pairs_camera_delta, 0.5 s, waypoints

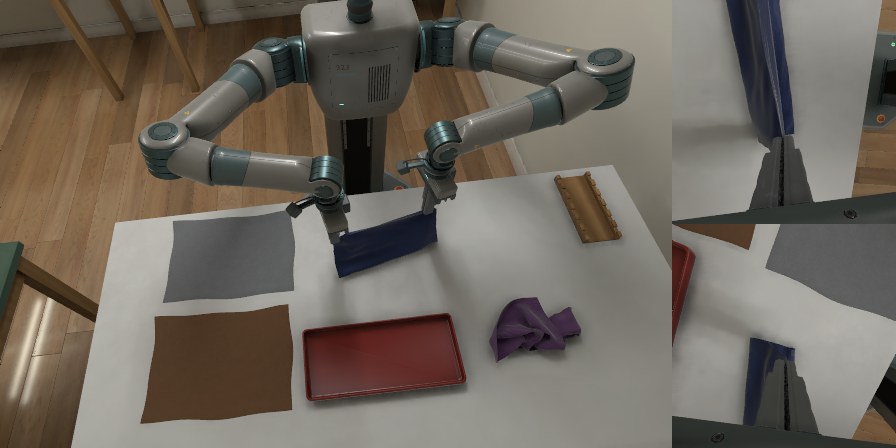R -5 35 1088, 6 51 86, -31 -81 50, 2. L 243 -43 1118, 5 51 86, -31 -81 50, 2. Base. Camera 1934, -6 -51 -86

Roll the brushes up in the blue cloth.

R: position x=-5 y=-9 z=+10 rotation rx=+0.3 ry=-0.1 rz=+0.2 grip=-2 | L: position x=-3 y=-9 z=+10 rotation rx=+0.2 ry=+0.1 rz=-0.1 grip=-2 | base forward=+0 left=+0 turn_left=+0.0
